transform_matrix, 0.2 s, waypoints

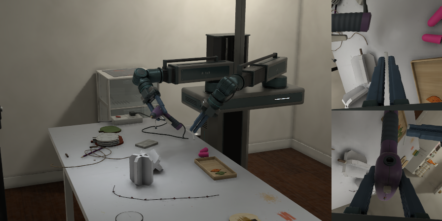R 269 -560 937, 80 15 -58, 43 54 73, 37. L 361 -444 881, -30 -49 -82, 18 81 -56, 6. Camera 2071 -1219 1446, -91 34 -25, 35 93 -1
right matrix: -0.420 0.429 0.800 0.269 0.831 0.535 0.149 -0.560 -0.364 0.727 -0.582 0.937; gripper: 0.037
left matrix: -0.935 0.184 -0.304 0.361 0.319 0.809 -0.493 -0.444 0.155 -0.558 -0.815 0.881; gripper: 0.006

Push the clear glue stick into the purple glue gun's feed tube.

right matrix: -0.416 0.430 0.802 0.268 0.833 0.533 0.147 -0.560 -0.364 0.729 -0.580 0.937; gripper: 0.000
left matrix: -0.911 0.201 -0.361 0.332 0.396 0.670 -0.628 -0.445 0.115 -0.715 -0.689 0.911; gripper: 0.000
